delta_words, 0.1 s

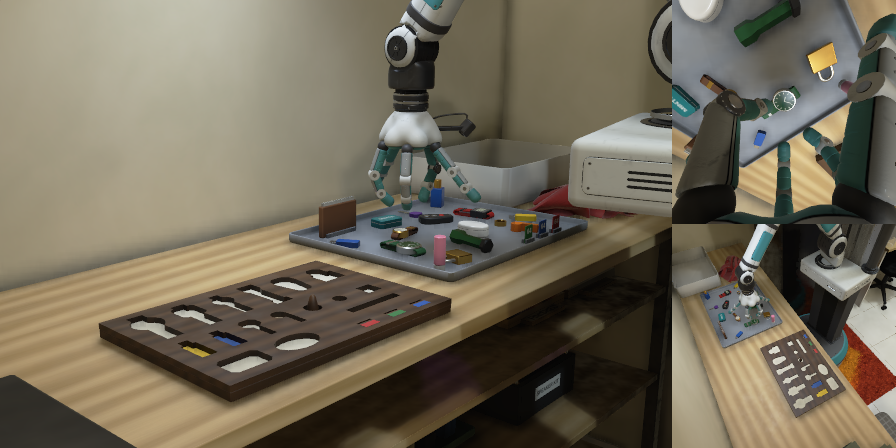R 124 296 1379, 0 100 0, -73 0 -68, 52, tips 0 -35 146, 111 -37 130, 20 27 146, -20 27 146, -112 -37 130. Base. Camera 1179, 0 24 97, 100 1 0

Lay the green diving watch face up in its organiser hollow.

R left 1 down 16 near 1 open 1i501499499m500500500r500500500l499499499
